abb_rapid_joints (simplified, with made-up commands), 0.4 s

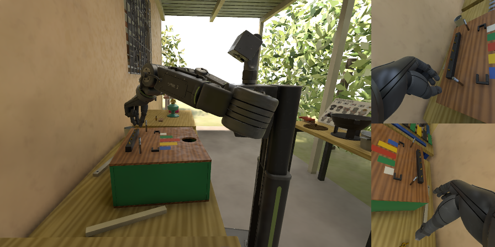R joints 119 39 -115 71 139 -66 -48, 596 -183 1174, 0 -1 -100, 35 94 -1, 81, tips 13 -10 103, 18 89 104, 3 90 105, -11 90 102, -24 88 86. L joints 116 79 -98 115 97 -61 5, 487 293 1154, 9 -3 -100, -84 53 -9, 11, tips 13 -28 105, 21 -52 106, 5 -51 106, -8 -34 53, -18 -33 47. Torso joints 756. Base. Camera 238 896 1318, 12 -96 -25, -99 -13 2
T_ROB_R: MoveAbsJ [119.3,39.3,-115.2,70.6,138.8,-65.7,-47.7], v10, fine, tool0;
T_ROB_R: g_MoveTo 80.6;
T_ROB_R: Set_thumb [12.5,-10.4,103.3];
T_ROB_R: Set_index [17.7,89.0,104.3];
T_ROB_R: Set_middle [3.3,89.6,105.3];
T_ROB_R: Set_ring [-10.5,89.9,102.2];
T_ROB_R: Set_little [-23.7,87.9,85.8];
T_ROB_L: MoveAbsJ [115.7,79.3,-98.4,114.9,97.0,-60.9,4.9], v10, fine, tool0;
T_ROB_L: g_MoveTo 11.1;
T_ROB_L: Set_thumb [13.0,-27.9,105.0];
T_ROB_L: Set_index [20.9,-52.2,106.0];
T_ROB_L: Set_middle [5.5,-51.2,105.9];
T_ROB_L: Set_ring [-8.4,-33.5,52.8];
T_ROB_L: Set_little [-17.6,-33.1,47.5];
Set_torso [756.3];
Set_base [0.0,0.0,0.0];

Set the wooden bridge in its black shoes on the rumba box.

T_ROB_R: MoveAbsJ [119.2,39.2,-115.2,70.6,138.8,-65.7,-47.8], v10, fine, tool0;
T_ROB_L: MoveAbsJ [105.4,85.8,-101.4,105.6,112.5,-52.8,-30.0], v200, fine, tool0;
T_ROB_L: g_MoveTo 37.6;
T_ROB_L: Set_thumb [13.0,-14.4,104.1];
T_ROB_L: Set_index [19.8,-64.6,105.4];
T_ROB_L: Set_middle [5.2,-65.1,105.7];
T_ROB_L: Set_ring [-8.4,-33.6,55.3];
T_ROB_L: Set_little [-17.4,-33.1,49.8];
